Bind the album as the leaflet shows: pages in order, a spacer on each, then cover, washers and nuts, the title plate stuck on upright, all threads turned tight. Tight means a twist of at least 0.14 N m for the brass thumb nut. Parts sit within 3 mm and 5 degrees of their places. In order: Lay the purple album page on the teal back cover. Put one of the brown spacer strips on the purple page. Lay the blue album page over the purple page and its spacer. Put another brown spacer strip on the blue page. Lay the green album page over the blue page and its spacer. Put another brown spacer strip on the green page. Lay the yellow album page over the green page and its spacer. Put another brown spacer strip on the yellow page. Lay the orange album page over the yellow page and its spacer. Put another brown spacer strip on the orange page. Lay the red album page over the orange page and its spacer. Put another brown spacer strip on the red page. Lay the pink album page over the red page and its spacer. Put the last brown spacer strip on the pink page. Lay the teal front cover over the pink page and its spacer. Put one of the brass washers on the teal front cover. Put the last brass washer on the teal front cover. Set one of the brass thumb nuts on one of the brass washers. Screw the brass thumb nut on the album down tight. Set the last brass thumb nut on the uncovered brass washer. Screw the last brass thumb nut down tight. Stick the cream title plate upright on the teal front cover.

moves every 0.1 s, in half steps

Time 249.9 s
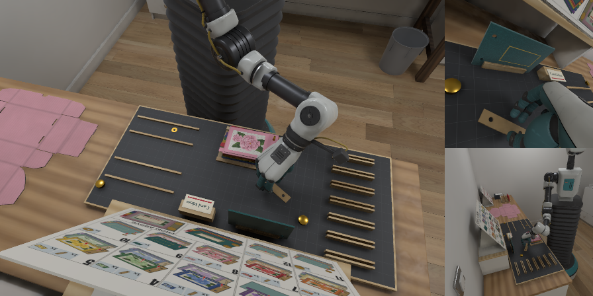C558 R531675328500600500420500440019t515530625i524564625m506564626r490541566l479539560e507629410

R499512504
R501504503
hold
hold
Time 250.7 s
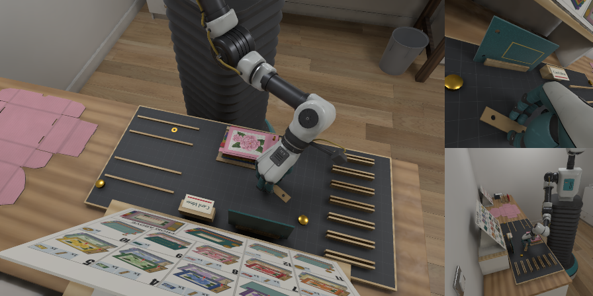C558 R532677328500600500420500440014t514531625i524559626m506561626r490541566l479539560e507629410

Ri500494500
Rt501504499i499499499m500498499
Rt501509498i499497498m500496498r500500499l500500499
Rt501510498i499497498m500495498r500500497l500500497
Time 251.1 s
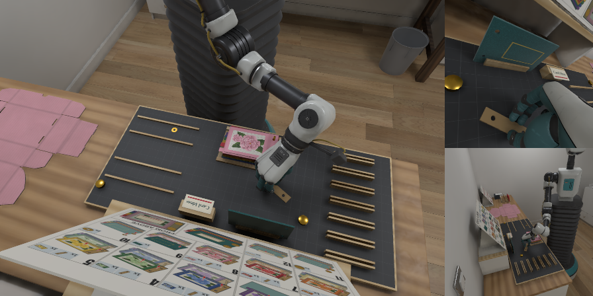C558 R531677328500600500420500440012t515531624i524557625m506560625r490541565l479539559e507629410

hold
Rr500500497l501500497
Rr500500497l501501498
Rl501501498
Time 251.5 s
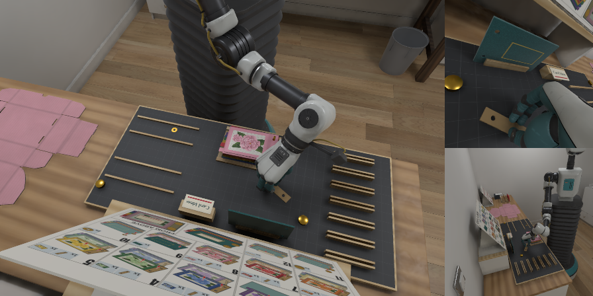C558 R531677328500600500420500440007t515535624i523555624m506559625r490541561l479540555e507629410

Rr500500497l500500498
hold
Rr500501498l500501498
R500498504
R500494504
R500484504r499501499
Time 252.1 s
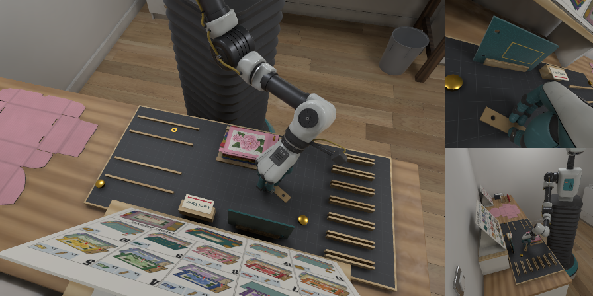C558 R531677328500600500420500440007t515535624i523555624m506559625r490541558l479541553e507630410

R499470502500494500500
R499458502502486501500
R497450503503476503500
R497448503503468503500
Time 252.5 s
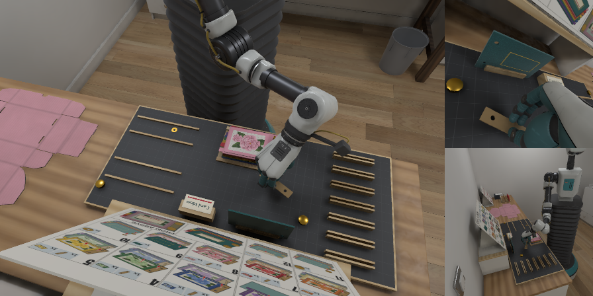C558 R531669328499600501427500431007t515535624i523555624m506559625r490542558l479541553e506630411

R496450505504464501500
R497454507504460501500
R496460511504460501500
R497466514503460499500
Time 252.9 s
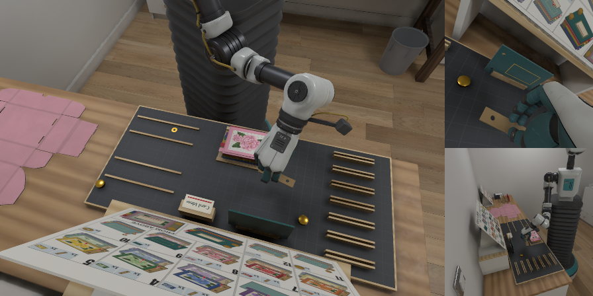C558 R530661329497600504448502415007t515535624i523555624m506559625r490542558l479541553e502633414

R496474516503460499500
R499480519503458499500
R499486521503458499500
R500488522501460496500
